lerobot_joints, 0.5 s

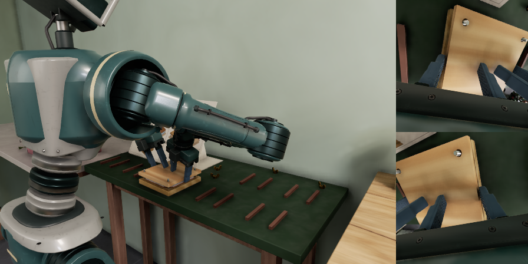R joints 63 40 -86 126 -123 73 91, 353 -50 52, 17 30 -94, -5 -95 -32, 58. L joints 53 42 -74 125 -121 76 77, 360 61 53, 14 -34 -93, -4 -94 34, 58. Torso joints 407. Base. Camera -314 -694 434, 74 62 -25, 64 -77 -2
{"right_j1.pos": 62.7, "right_j2.pos": 39.6, "right_j3.pos": -85.7, "right_j4.pos": 125.7, "right_j5.pos": -123.1, "right_j6.pos": 72.8, "right_j7.pos": 90.7, "right_grip.pos": 53, "left_j1.pos": 52.9, "left_j2.pos": 41.5, "left_j3.pos": -73.9, "left_j4.pos": 124.6, "left_j5.pos": -121.5, "left_j6.pos": 75.5, "left_j7.pos": 76.5, "left_grip.pos": 53, "t1.pos": 407.0, "forward.pos": 0.0, "left.pos": 0.0, "turn_left.pos": 0.0}

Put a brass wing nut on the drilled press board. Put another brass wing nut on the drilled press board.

{"right_j1.pos": 62.4, "right_j2.pos": 40.7, "right_j3.pos": -85.4, "right_j4.pos": 126.2, "right_j5.pos": -122.9, "right_j6.pos": 71.9, "right_j7.pos": 90.0, "right_grip.pos": 53, "left_j1.pos": 52.5, "left_j2.pos": 42.7, "left_j3.pos": -73.4, "left_j4.pos": 124.8, "left_j5.pos": -120.9, "left_j6.pos": 74.5, "left_j7.pos": 75.5, "left_grip.pos": 53, "t1.pos": 407.1, "forward.pos": 0.0, "left.pos": 0.0, "turn_left.pos": 0.0}
